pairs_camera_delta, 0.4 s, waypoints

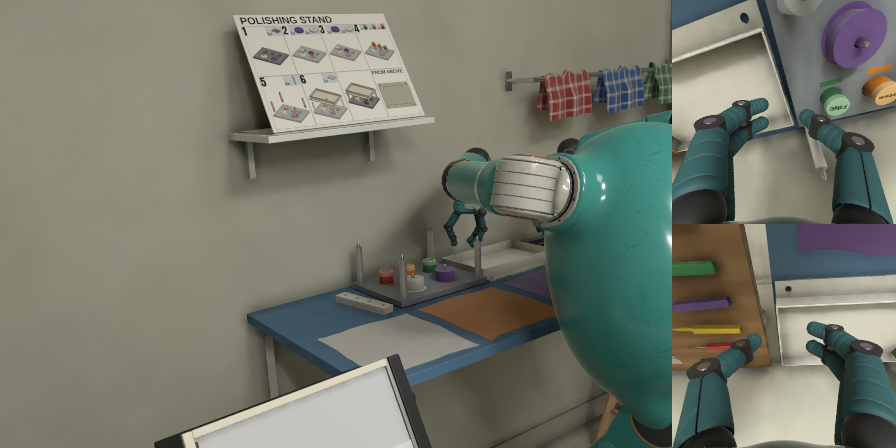R 626 8 1916, -9 89 44, -84 17 -52, 49, tips 0 -34 146, 12 33 147, -12 33 147. L 355 46 1831, -7 91 42, -97 4 -24, 34, tips 0 26 146, 12 -25 147, -12 -25 146. Base. Camera 558, -7 -97 -21

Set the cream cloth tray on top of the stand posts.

R: position x=-11 y=+4 z=+25 rotation rx=+0.0 ry=-0.2 rz=-0.1 grip=-11 thumb thumb_x=+0 thumb_y=+5 thumb_z=+0 index index_x=+0 index_y=-6 index_z=-1 middle middle_x=+0 middle_y=-6 middle_z=-1 | L: position x=-1 y=+5 z=+5 rotation rx=+2.4 ry=-7.3 rz=-0.5 grip=-2 thumb thumb_x=+0 thumb_y=-1 thumb_z=+0 index index_x=+0 index_y=+2 index_z=+0 middle middle_x=+0 middle_y=+1 middle_z=+0
